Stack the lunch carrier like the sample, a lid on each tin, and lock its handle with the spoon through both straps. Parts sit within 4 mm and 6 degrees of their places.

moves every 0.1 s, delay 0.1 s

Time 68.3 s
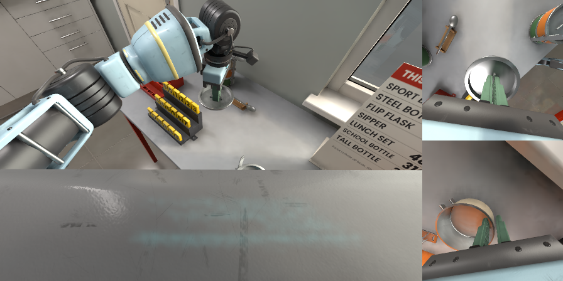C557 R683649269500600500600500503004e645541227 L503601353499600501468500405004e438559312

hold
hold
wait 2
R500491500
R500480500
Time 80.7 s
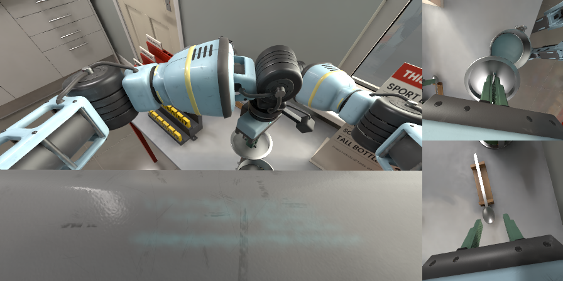C557 R546641389472592527570501571046e588571304 L528604308500600500424500435004e452556311

L508503485500505499500
L502501496
hold
R500500500
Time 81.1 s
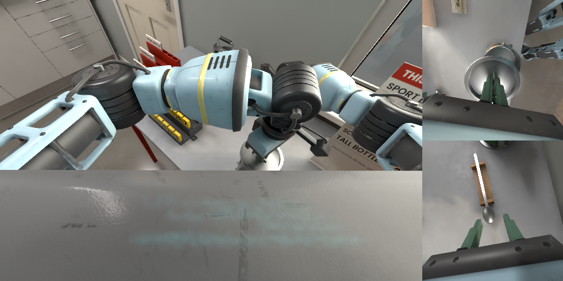C557 R546641389472592527570500571046e588571304 L531605302501600500420500441004e454556311

L501501499
L506505493
L510509488500499500500
L508515490
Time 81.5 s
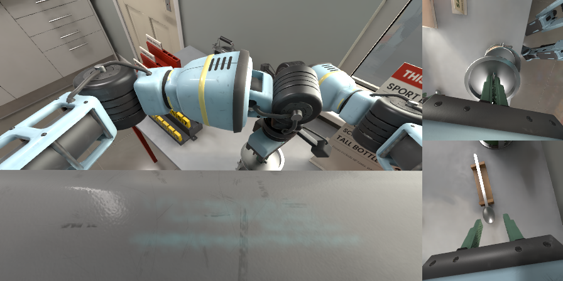C557 R547641389472592527570500571046e588571304 L533606300501600500420500440004e456557310

L502518495
L496517496
L493513496
L493508495
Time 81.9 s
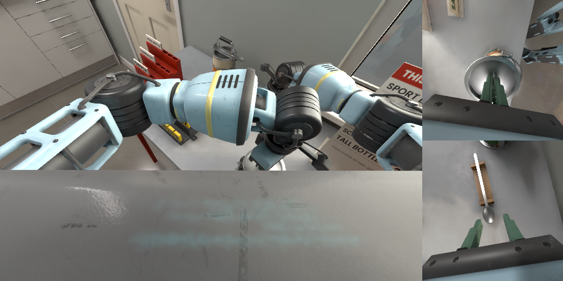C557 R546641389472592527570500571046e588571304 L533613297501600500420500440004e455561309

L493505494
L494505495
L495505497
L497506499
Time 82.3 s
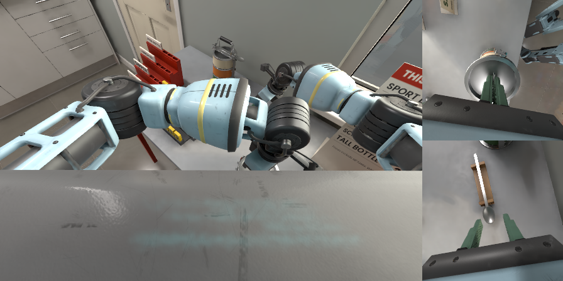C557 R546641389472592527570500571046e588571304 L531616295501600500420501440004e453563309

L499506500
L500507500
L501507500
L501508500
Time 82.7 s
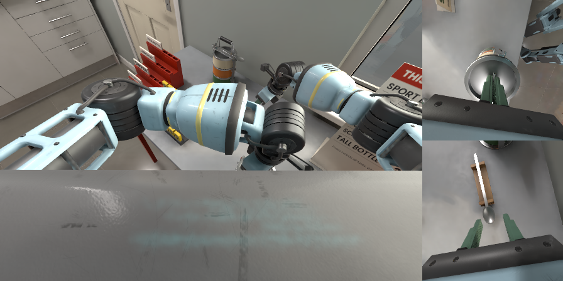C557 R547641389472592527570500571046e588571304 L530618295500600501420501440004e453564309

L501509500
L500510500
L499508501
L500508500
